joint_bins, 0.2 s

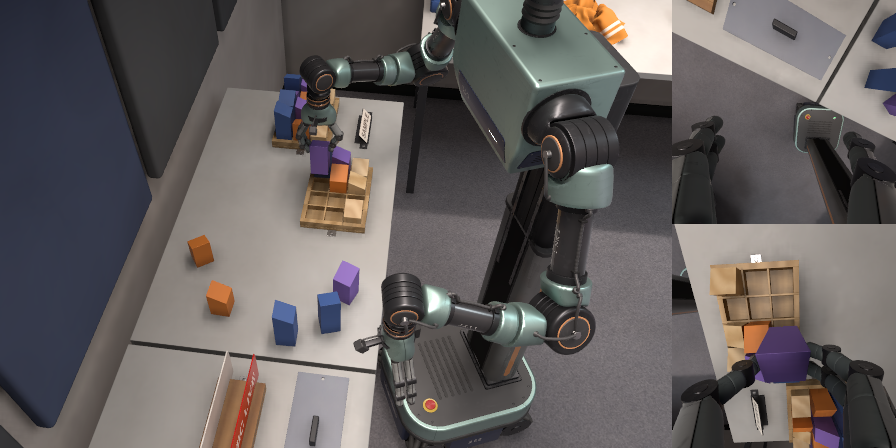R joints -5 31 115 32 -106 36, 382 -346 182, 0 0 -100, 92 -39 0, 42, tips 0 -30 145, 12 29 146, -12 29 147. L joints 2 30 116 33 -114 104, 403 341 222, 0 0 -100, 0 -100 0, 126, tips 0 75 145, 12 -74 147, -12 -74 147. Torso joints 930. Base. Camera 664 884 1365, -16 -62 -77, -97 26 0

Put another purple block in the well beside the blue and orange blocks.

125 117 113 115 142 117 55 128 128 128 128 128 128 128 128 128 128 128 128 128 128 128 255 128 128 128 128 128 128 128 128 128 128 128 128 128
